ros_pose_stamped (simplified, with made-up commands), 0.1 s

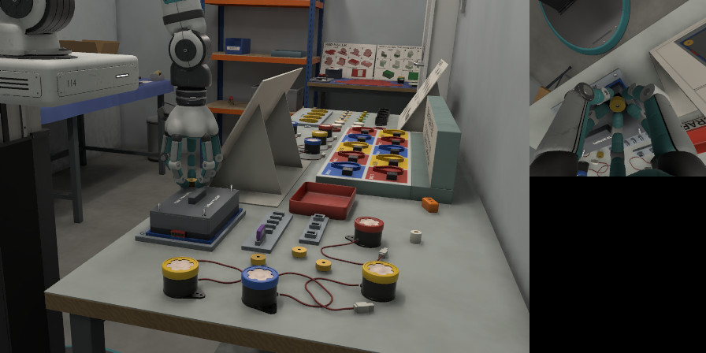R 370 34 872, 1 0 -100, 100 8 0, 31, tips 0 -24 147, 23 -7 147, 14 19 146, -14 19 146, -22 -7 146. Base. Camera 761 -900 1168, -24 93 -28, 97 26 4
pose: {position: {x: 0.3699, y: 0.0341, z: 0.8716}, orientation: {x: 0.676, y: 0.736, z: 0.000, w: 0.004}}
gripper: {position: 0.0310}
thumb: {thumb_x: 0.0000, thumb_y: -0.0237, thumb_z: 0.1468}
index: {index_x: 0.0225, index_y: -0.0073, index_z: 0.1469}
middle: {middle_x: 0.0135, middle_y: 0.0189, middle_z: 0.1461}
ring: {ring_x: -0.0140, ring_y: 0.0189, ring_z: 0.1463}
little: {little_x: -0.0219, little_y: -0.0070, little_z: 0.1463}
base: {forward: 0.0000, left: 0.0000, turn_left: 0.000}

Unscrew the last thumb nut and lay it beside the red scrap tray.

pose: {position: {x: 0.3694, y: 0.0334, z: 0.8719}, orientation: {x: 0.827, y: 0.562, z: -0.001, w: 0.004}}
index: {index_x: 0.0224, index_y: -0.0072, index_z: 0.1470}
middle: {middle_x: 0.0130, middle_y: 0.0183, middle_z: 0.1463}
ring: {ring_x: -0.0140, ring_y: 0.0191, ring_z: 0.1463}
little: {little_x: -0.0213, little_y: -0.0078, little_z: 0.1463}
